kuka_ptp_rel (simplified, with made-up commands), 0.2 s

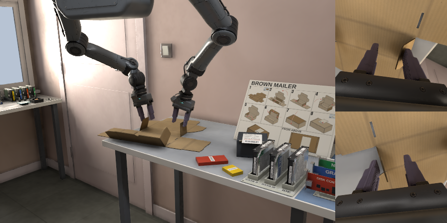R joints 52 18 -99 66 -45 -13 130, 427 -49 871, -1 25 -97, -1 97 25, 50. L joints 34 29 -67 70 -54 -25 108, 424 138 872, 1 -25 -97, -1 97 -25, 50. Torso joints 670. Base. Camera -906 -747 1307, 84 48 -25, 49 -87 -3

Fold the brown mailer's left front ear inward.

R: PTP_REL {A1 2.47, A2 0.57, A3 -1.40, A4 3.52, A5 -3.79, A6 -1.90, A7 -1.35}
L: PTP_REL {A1 -0.32, A2 2.36, A3 -2.07, A4 4.78, A5 -0.11, A6 -2.80, A7 3.39}
